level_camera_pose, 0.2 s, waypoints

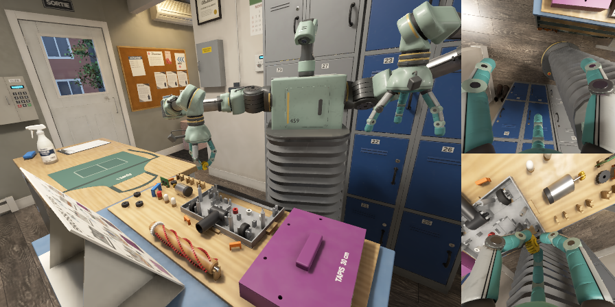R -130 297 735, 0 100 0, 17 0 99, 22, tips 0 -21 146, 10 6 146, -22 13 146. L 449 158 570, 0 100 0, -100 0 4, 142, tips 0 82 147, 71 -41 147, -71 -41 147. Base. Camera 445, -2 34 94, 100 7 0
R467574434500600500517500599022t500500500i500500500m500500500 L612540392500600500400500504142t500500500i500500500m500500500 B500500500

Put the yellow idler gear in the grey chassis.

R474587427501600500517500599007t500506498i494497497m508494497 L613540392500600500400500504142
